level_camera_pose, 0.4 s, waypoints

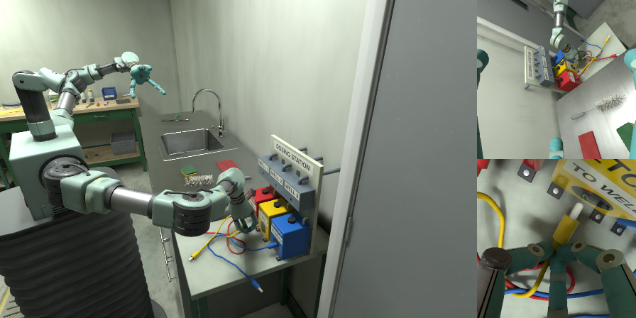R 18 680 817, 22 97 9, 37 0 -93, 1, tips 0 -13 145, 8 5 144, -2 4 147. L -402 189 1200, 57 38 -73, -81 43 -40, 142, tips 0 82 147, 71 -41 147, -71 -41 147. Base. Camera 1580, -1 42 91, 100 2 0
R505670454522597509537500407001t500500500i500500500m500500500 L400547550557538427419543460142t500500500i500500500m500500500 B500500500

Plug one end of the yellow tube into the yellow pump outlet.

R505670455523597509537500407000t500503499i498499499m507493495 L399547550557538427419543460142
